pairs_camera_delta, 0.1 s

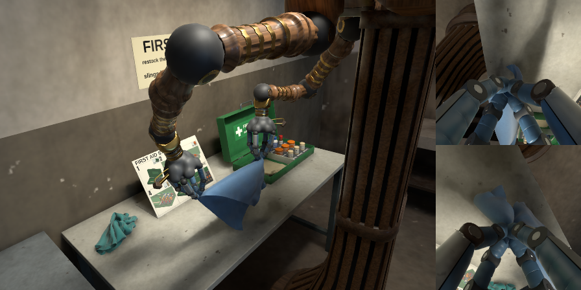R 193 47 1354, -1 98 18, -53 15 -83, 5, tips 0 -12 180, 9 -2 181, 0 13 179, -14 1 178. L -81 173 1076, 33 77 54, -94 33 10, 0, tips 0 9 180, 11 2 181, 0 -10 179, -10 -1 178. Base. Camera 1678, -5 -92 -40

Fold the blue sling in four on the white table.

R: position x=-12 y=+10 z=+16 rotation rx=+0.7 ry=-0.9 rz=-0.5 grip=-5 thumb thumb_x=+0 thumb_y=+27 thumb_z=-18 index index_x=-36 index_y=+1 index_z=-28 middle middle_x=-1 middle_y=-35 middle_z=-24 ring ring_x=+32 ring_y=+0 ring_z=-23 | L: position x=-10 y=+9 z=+15 rotation rx=-0.6 ry=-0.2 rz=+0.6 thumb thumb_x=+0 thumb_y=-25 thumb_z=-17 index index_x=-38 index_y=-2 index_z=-28 middle middle_x=-1 middle_y=+33 middle_z=-25 ring ring_x=+32 ring_y=+1 ring_z=-23 | base forward=+0 left=+0 turn_left=+0.0
